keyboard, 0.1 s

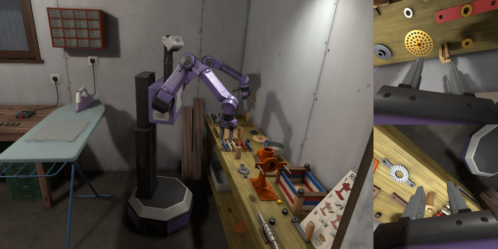R 246 600 1278, 0 100 0, -82 0 57, 44. L 512 606 1959, 17 98 -5, 28 0 96, 48. Base. Camera 760, 1 38 93, 100 -4 0

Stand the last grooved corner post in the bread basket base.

L> d2 f1 w2 q3
